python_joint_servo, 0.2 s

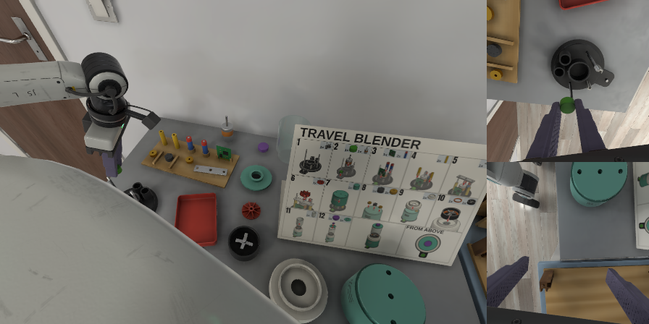R joints 52 67 -45 122 -97 105 -52, 371 -319 963, 0 0 -100, 98 18 0, 128. L joints 93 100 -106 121 -108 96 -30, 245 529 907, -20 27 -94, -79 -62 -1, 24. Torso joints 392. Base. Head 36 49. Camera 133 46 1358, 53 39 -75, 59 -81 0
right.servo_j([0.916, 1.176, -0.791, 2.129, -1.689, 1.834, -0.909])
right.gripper.move(0.128)
left.servo_j([1.630, 1.747, -1.854, 2.112, -1.878, 1.673, -0.518])
left.gripper.move(0.024)
torso.move(0.392)
base.move(0.000, 0.000, 0.000)
head.move(0.630, 0.855)

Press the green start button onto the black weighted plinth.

right.servo_j([0.919, 1.174, -0.790, 2.128, -1.688, 1.837, -0.908])
left.servo_j([1.632, 1.856, -1.883, 2.178, -1.819, 1.706, -0.268])
left.gripper.move(0.000)
torso.move(0.391)
